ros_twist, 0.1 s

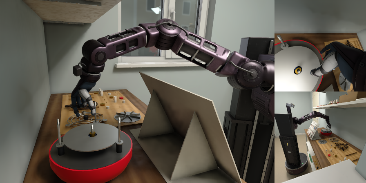R 214 -688 153, 12 27 -96, -34 -89 -29, 42, tips 13 2 105, 13 76 105, 5 37 63, -8 33 55, -18 32 50. Base. Camera 730 -429 375, -95 -16 -25, -17 99 2

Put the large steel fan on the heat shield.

twist: {linear: {x: 0.000, y: 0.000, z: 0.000}, angular: {x: 0.00, y: 0.00, z: 0.00}}
gripper: {position: 0.042}
thumb: {thumb_x: 0.000, thumb_y: 0.000, thumb_z: 0.000}
index: {index_x: 0.000, index_y: 0.000, index_z: 0.000}
middle: {middle_x: 0.000, middle_y: 0.000, middle_z: 0.000}
ring: {ring_x: 0.000, ring_y: 0.000, ring_z: 0.000}
little: {little_x: 0.000, little_y: 0.000, little_z: 0.000}
cmd_vel: {linear: {x: 0.000, y: 0.000}, angular: {z: 0.00}}
